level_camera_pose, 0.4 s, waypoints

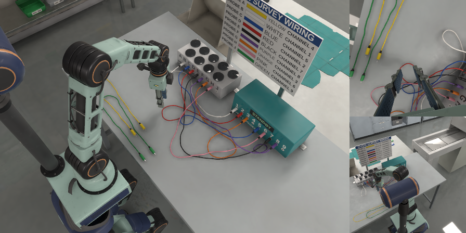R -72 1044 770, 2 100 1, 22 -2 97, 37. Base. Camera 1134, -2 84 55, 100 2 0
R482761442502600501522498597037 B500500500

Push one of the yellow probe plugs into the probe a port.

R470761432500600500553500585040
